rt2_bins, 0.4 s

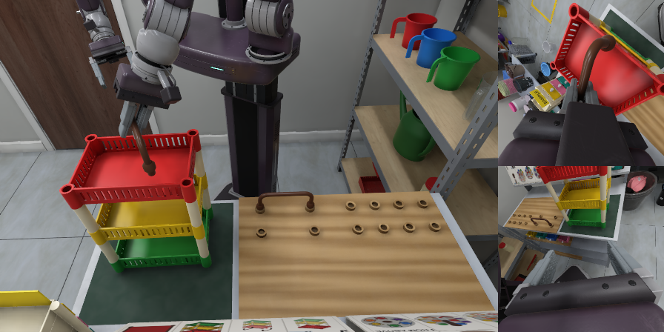R 281 -205 325, 41 70 -59, 82 -56 -10, 94. L 519 125 417, 43 -28 -86, -71 47 -52, 16. Base. Camera 813 590 803, -59 -38 -71, -52 86 -3

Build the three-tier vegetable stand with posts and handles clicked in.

0 128 128 128 128 128 128 0 168 68 129 128 128 73 255 128 128 128
